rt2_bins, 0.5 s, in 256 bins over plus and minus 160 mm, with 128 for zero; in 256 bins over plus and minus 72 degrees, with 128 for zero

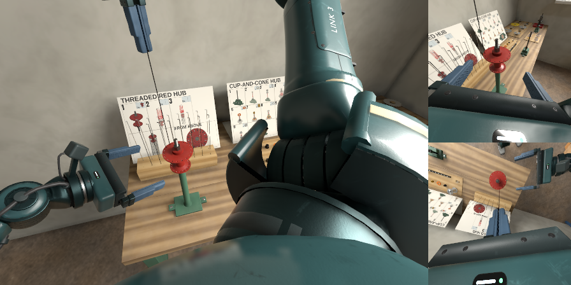R 411 -312 553, -3 0 -100, 16 99 0, 1. L 373 -209 314, -17 -92 -34, -94 25 -21, 110. Base. Head -55 43. Camera 77 -68 658, 42 -60 -68, -82 -57 0

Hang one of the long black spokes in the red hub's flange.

0 127 128 95 128 128 127 254 128 128 128 128 128 128 0 128 128 128 128 128
